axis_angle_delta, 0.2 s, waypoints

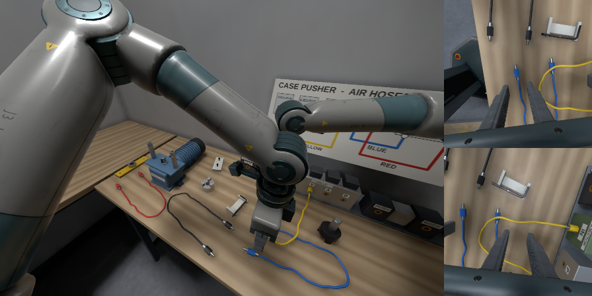R 488 -161 966, 0 0 -100, 91 -41 0, 36. L 341 -95 956, -1 0 -100, 91 -42 0, 35. Base. Camera 147 2 1361, 83 1 -55, 2 -100 0

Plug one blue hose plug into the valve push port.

right position: -0.1 -0.1 0.0; rotation: 0.76 -0.62 -0.19 0.2
left position: -0.1 -0.1 0.0; rotation: 0.80 -0.60 -0.02 0.2
base: 0.5 0.2 1.6
